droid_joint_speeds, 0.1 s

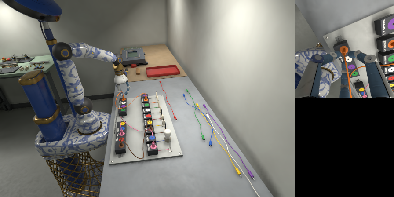R joints -22 -9 13 127 2 62 85, 294 170 99, 1 0 -100, 62 -78 0, 23, tips 0 -20 146, 17 9 146, -16 9 146. Torso joints 433. Base. Camera 412 -934 702, 4 85 -52, 99 -9 -7

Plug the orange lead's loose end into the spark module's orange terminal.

[0.07, 0.09, -0.20, -0.68, -0.14, 0.69, -0.86, 0.82, 0.000, 0.014, 0.005, -0.016, -0.017, -0.001, 0.000, 0.000, 0.000, 0.000, 0.000, 0.000, 0.00]
